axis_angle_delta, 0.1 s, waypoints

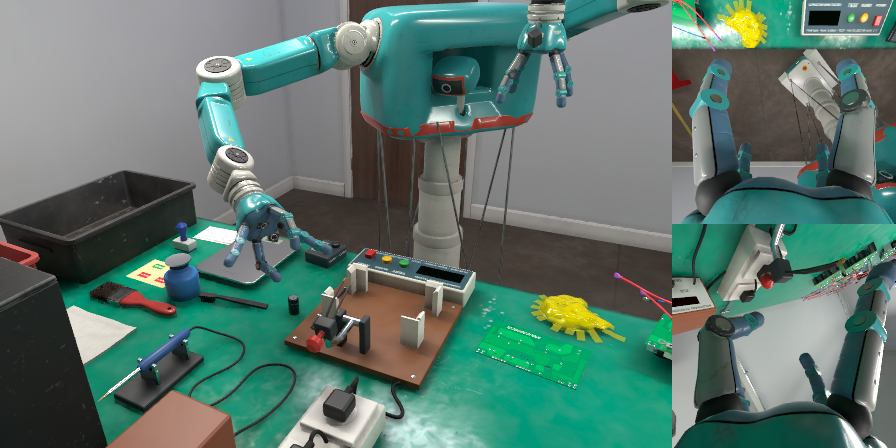R 545 -550 213, 86 25 -44, 33 38 86, 60, tips 0 -37 123, 93 0 111, 0 36 123, -93 0 111. L 417 -36 403, 0 0 -100, 0 -100 0, 126, tips 0 73 123, 73 0 123, 0 -73 123, -73 0 123. Camera 1237 -655 592, -88 24 -42, 28 96 -3

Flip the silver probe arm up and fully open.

done
